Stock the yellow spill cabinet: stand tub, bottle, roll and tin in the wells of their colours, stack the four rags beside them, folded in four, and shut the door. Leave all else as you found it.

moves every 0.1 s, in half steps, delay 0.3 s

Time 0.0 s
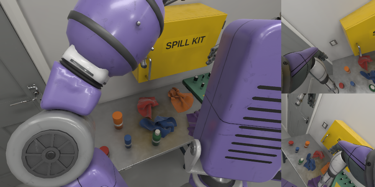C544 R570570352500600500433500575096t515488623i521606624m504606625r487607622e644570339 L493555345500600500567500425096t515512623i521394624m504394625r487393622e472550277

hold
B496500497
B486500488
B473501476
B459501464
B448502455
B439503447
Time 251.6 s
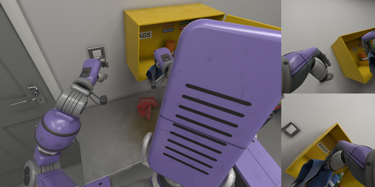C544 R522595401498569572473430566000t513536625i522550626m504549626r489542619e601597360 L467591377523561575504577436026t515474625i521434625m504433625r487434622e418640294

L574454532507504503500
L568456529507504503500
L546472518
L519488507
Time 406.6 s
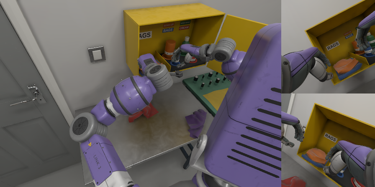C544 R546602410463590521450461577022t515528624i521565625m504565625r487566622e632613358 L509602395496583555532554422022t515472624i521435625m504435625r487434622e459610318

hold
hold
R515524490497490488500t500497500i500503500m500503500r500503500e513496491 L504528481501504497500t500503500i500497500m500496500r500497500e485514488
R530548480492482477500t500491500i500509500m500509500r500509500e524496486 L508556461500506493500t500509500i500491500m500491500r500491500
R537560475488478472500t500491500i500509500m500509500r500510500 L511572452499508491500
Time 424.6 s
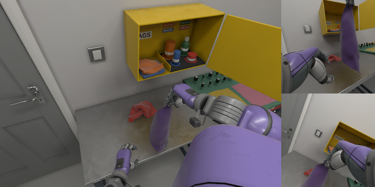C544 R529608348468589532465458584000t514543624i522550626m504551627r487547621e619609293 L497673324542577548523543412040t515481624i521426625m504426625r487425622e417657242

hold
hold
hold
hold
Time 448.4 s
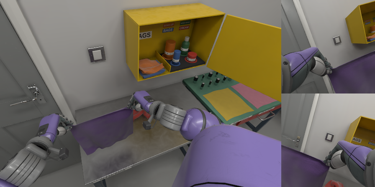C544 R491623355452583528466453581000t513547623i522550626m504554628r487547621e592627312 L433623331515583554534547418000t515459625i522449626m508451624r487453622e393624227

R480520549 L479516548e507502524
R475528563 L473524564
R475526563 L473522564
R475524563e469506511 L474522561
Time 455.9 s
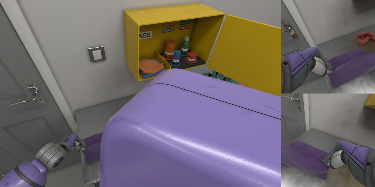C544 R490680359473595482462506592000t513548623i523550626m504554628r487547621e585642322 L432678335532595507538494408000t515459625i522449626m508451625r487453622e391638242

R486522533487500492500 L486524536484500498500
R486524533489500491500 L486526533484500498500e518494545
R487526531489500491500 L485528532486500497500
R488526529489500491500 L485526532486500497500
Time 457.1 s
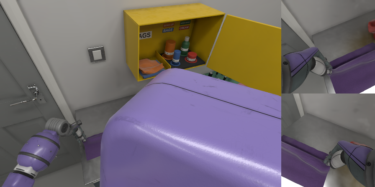C544 R483695377490589457464537586000t513548623i522550626m504554629r487547621e555642331 L424694354537590476535462414000t515459625i522449626m508451625r487453622e407638271

hold
hold
hold
R499502506499500498500 L496504505497500499500
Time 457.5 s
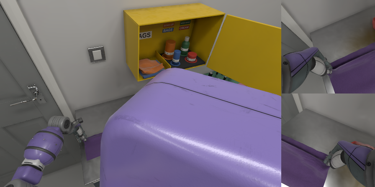C544 R482697378493589454465541584000t513549622i522550626m504554629r487547621e552642331 L424697356538589473535459415000t515459625i522449626m508451625r487453622e410638274

R497504509498500497500 L494506509496502501500
R495506513497498495500 L496508512493502500500
R495508513497498495500 L497508509
L497504507
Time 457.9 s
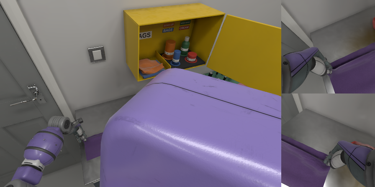C544 R482698379493588454465541584000t513549622i522550626m504554629r487547621e550641331 L423698357538588472535459416000t515459625i522449626m508451625r487453622e411638275

L497500502498500501500
hold
hold
hold
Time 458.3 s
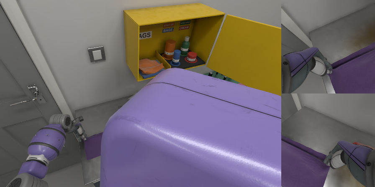C544 R481699381495588452466544583000t513549622i522550626m504554629r487547621e546640332 L422699358537588469534456417000t515459625i522449626m508451625r487453622e414637278

hold
Rt507529483i496478489m501484490r500502501 Lt505464480i497523489m497509495r500499500
Rt504511494i498493496m500495494r500509501 L500500500t503482491i498509495m497500498r500492500
Rt503487501i500509500m499508497r500514501 Lt501505498i499490500m498488500r499485500
Rt503479502i500515501m498512499r500516500 Lt501514500i500485500m500487500r500483500
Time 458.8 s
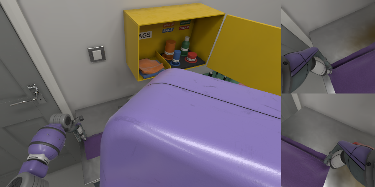C544 R481699381495588452466544583000t513549622i522550626m504554629r487547621e546640332 L422699359537588469534456417000t515459625i522449626m507451625r487453622e414637278

Rt504475503i499519500m500509497 Lt501516500i500484499m501483501r501489500
Ri498513499r500507500 Li500491499m500490501r501494500
Rt500495500i499504499m500500498r500503500 Lt500504500i500498499m500495501
Rt500501500i500499500m500499500 Li500501500
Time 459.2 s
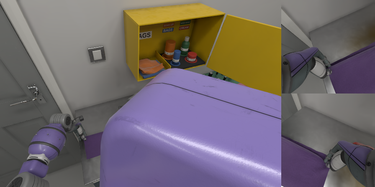C544 R481699381495588452466544583012t514535624i522560626m504565627r487562622e546640332 L422699358537588469535456417012t515466624i521438626m504440624r487437622e414637278

Lm500501500r500499500
hold
Rt500501500
hold
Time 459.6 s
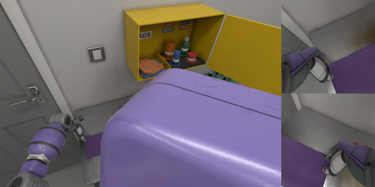C544 R481699381496588452466544583026t515526624i521567625m504567625r487566622e546640332 L422699359537588469534456417026t515474624i521433625m504433625r488434622e414637278

hold
hold
hold
R499500498
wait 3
R502494506501500502500 L495494503503500501500
R503488512504500502500 L490488507506500501500
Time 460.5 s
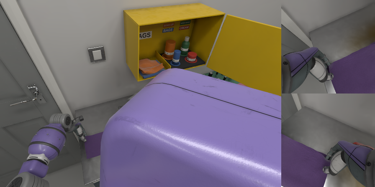C544 R481699381496588452466544583024t515527624i521566625m504566625r487566622e546640332 L422699359537588469534456417025t515473624i521433625m504434625r488433622e414637278

R503484515507500503500 L486484507507500503500
R502482511508500502500e515490504 L486482504508500504500
R502476506511500505500e527492504 L484476498511500505500
R504472502513500505500e537496502 L480472492513500505500
R507468496517500508500e548500499 L478468486516500506500
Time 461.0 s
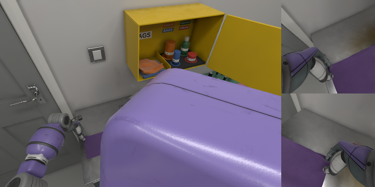C544 R481697383494589455465540585024t515527624i521566625m504566625r487567622e548639332 L420696360536589472535459416025t515473624i521433625m504434625r488433622e412636277

R508464490520500508500 L478464481520500508500
R507458486521500510500 L476460478523500509500
R506462484520500508500 L478462474520500508500
R505474489513500505500 L486476483513500505500
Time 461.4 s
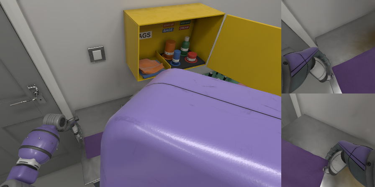C544 R482692383491592463464532588024t515527624i521566625m504566625r487567622e554639333 L417692359533592479536468413025t515473624i521433625m504434625r488433622e407636272

L494490494
hold
hold
hold
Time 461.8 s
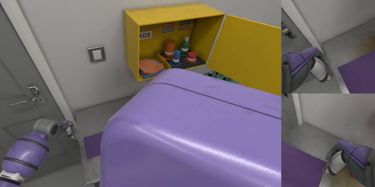C544 R483684381486596476463517591024t515527624i521566625m504566625r487567622e564639331 L412684355527596493538483409025t515473624i521433625m504434625r488433622e399636261

hold
hold
R484506487506486501500t500497500i500503500m500503500r500504500 L498498494504500499500t500504500i500496500m500496500r500496500
R469510472510472501500t500491500i500509500m500509500r500509500 L494496487507500500500t500509500i500491500m500490500r500490500
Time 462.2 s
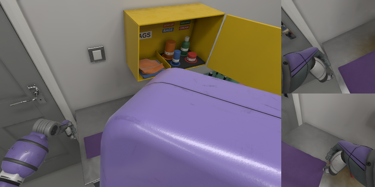C544 R483684381486596476463517591024t515527624i521566625m504566625r487567622e564639331 L412684355527596493538483409025t515473624i521433625m504434625r488433622e399636261

R458514463512464499500t500486500i500514500m500514500r500514500 L490496482510500501500t500514500i500486500m500485500r500486500
R460512466512464499500t500483500i500517500m500517500r500516500 L492496484508500502500t500513500i500487500m500487500r500487500
R460514466510466501500t500486500i500514500m500514500r500514500 L493496486508500502500
R462514465512466499500 L494496484508500502500
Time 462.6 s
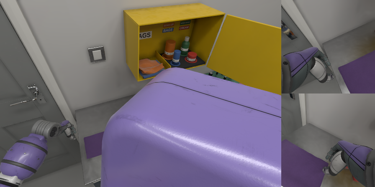C544 R479686378489597479451513586035t515522624i521572625m504572625r487573622e563640331 L412684354527596496538486409037t515479624i521427625m504427625r488427622e397636257

R461514464512464499500 L492496484510500501500e484496470
R462514465512464499500 L493496486510500501500
R460514466511466502500 L493498486509500499500
R462514468511466502500 L494498484507500500500
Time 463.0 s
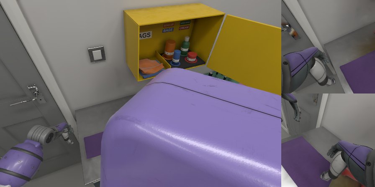C544 R471689371494599485432507573067t515506624i521588625m504588625r487588622e559642330 L410683351526597502538492408058t515489624i521417625m504417625r487416622e394636252

R462514465512466499500e479500502 L493496483508500502500
R466516467512468499500 L493494486510500501500
R469518472510472501500 L492498484510500501500
R477522480507478500500 L493498486510500501500
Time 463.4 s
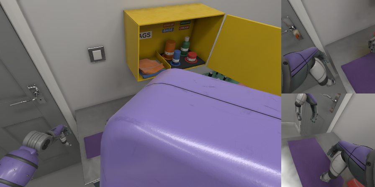C544 R464691365496599491418502557068t515505624i521588625m504588625r487589622e557644330 L409683348526596507538497408058t515490624i521417625m504417625r487416622e392636247

R484524487504484499500 L493498486508500502500
R492526491 L493496486508500502500
R497528495500496500500 L492496484508500502500
R499526498 L492498484510500501500
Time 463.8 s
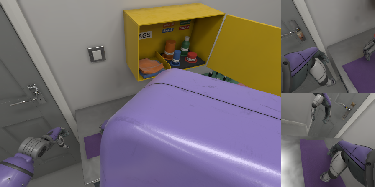C544 R458695360498600498407499538068t515505624i521588625m504588625r487589622e552645330 L407682345525596515538505408058t515490624i521417625m504417625r487416622e390636240

R498522501 L493496486510500501500
R500518500 L494498484507500500500
R500510500 L496498491504500499500
hold
